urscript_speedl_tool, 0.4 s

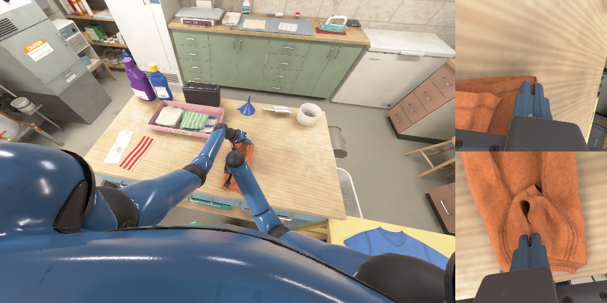R 39 747 323, 4 99 15, 97 -1 -24, 3. L 130 770 543, 73 67 10, 68 -71 -19, 3. Base. Camera 803, 0 85 53, 100 0 0

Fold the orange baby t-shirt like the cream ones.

speedl(in_tool([-0.004, -0.014, 0.022, -0.04, -0.04, 0.03]), a=5) # right
rq_move(255) # right
speedl(in_tool([-0.002, -0.013, 0.003, -0.06, -0.01, -0.01]), a=5) # left
rq_move(245) # left
set_base([0.000, 0.000, 0.000])
